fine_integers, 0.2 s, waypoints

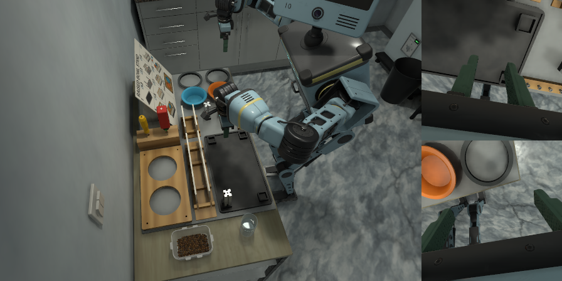R 414 -326 1054, 1 0 -100, 0 -100 0, 110. L 482 199 993, 0 1 -100, 6 -100 -1, 38. Base. Camera 600 867 1858, -5 -59 -81, -99 11 -2
41448,-32636,105362,-31378,-25,-89,11000,48242,19936,99324,-31335,-982,19,3773,0,0,0

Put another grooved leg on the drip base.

41433,-32638,105353,-31373,-26,-93,11000,47801,14481,99524,-31386,-979,6,3773,0,-1,0
